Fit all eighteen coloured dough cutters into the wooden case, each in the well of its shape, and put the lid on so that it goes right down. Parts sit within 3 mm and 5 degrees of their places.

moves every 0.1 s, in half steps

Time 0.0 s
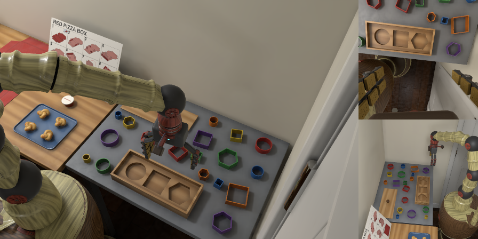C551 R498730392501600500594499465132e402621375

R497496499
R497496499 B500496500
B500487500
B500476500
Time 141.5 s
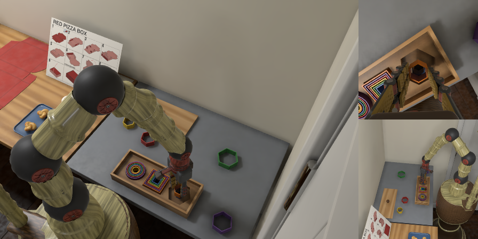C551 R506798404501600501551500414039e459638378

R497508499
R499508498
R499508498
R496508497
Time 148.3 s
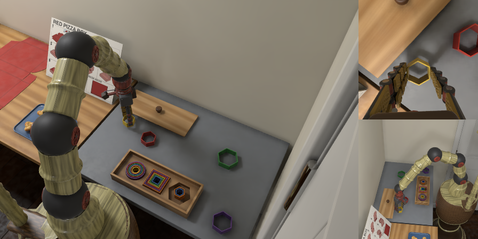C551 R448798494500600500529500404049e435649423

R522420465500498500500
R537436443500496500500
R549464423498494501500
R556486412498494501500
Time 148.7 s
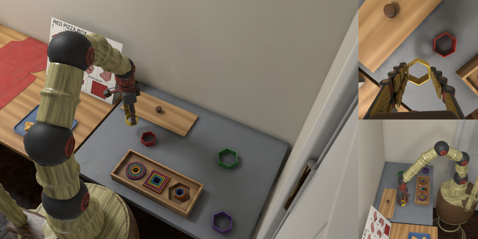C551 R455787483500600501532501405049e437642412

R558494411497494499500
R557496409499492498500
R555498410499492498500
R555498410499494498500
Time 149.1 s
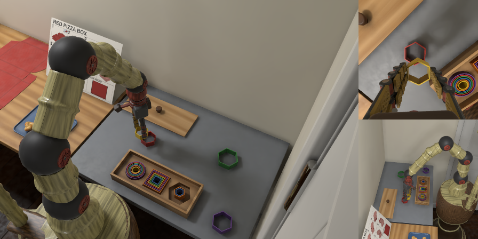C551 R467787465500600501537501407049e441637401

R557498409497494499500
R558498411497492499500
R556498412499492498500
R555498410499494498500
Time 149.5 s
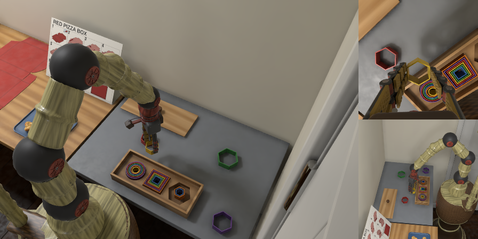C551 R479787446500600501542501409049e444635391

R555498410499494498500
R555496410499492498500
R555498410496492497500
R558498411496494497500
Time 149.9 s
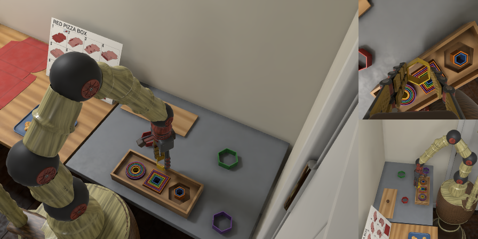C551 R491787427500600501547501412049e447633382

R556498412499494498500
R553502414499494498500
R550506420496494497500
R538516440496496497500
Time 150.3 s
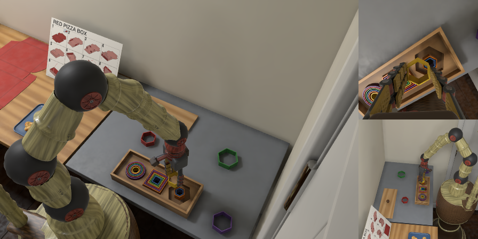C551 R503788409500600501550501414049e451633376

R524524461
R510522481
R502512495
R497504499
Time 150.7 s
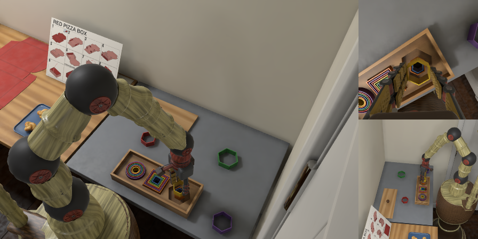C551 R506792404501600500551500414049e456635376

R497502499
hold
hold
hold
hold
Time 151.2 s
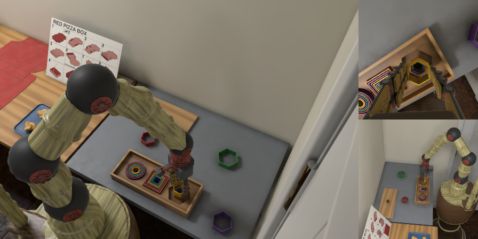C551 R506793404501600500551500414049e456635376

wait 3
R495496498
hold
hold
R497498499
hold
hold
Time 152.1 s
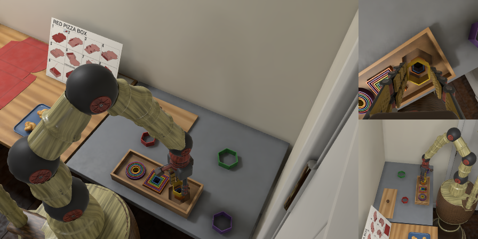C551 R506793404501600500551500414049e456635376

R499500498
R498504496
R498508496
R499508498
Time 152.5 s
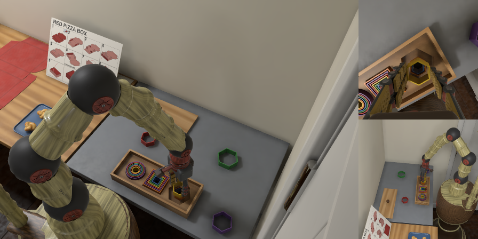C551 R506795403501600500551500414049e457636377

R497508499
R497508499
R497508499
R499508498
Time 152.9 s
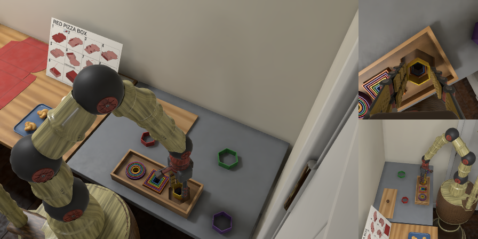C551 R506797403501600500551500414049e459637378

R499508498
R499508498
R497508499
R497508499
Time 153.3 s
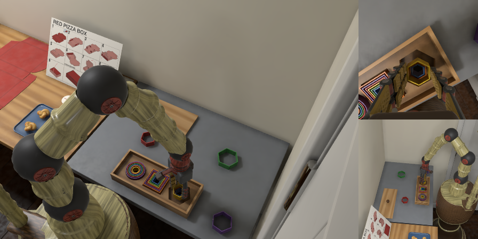C551 R506799404501600500551500414049e460639379

R497508499
R497508499
R497508499
R497506499
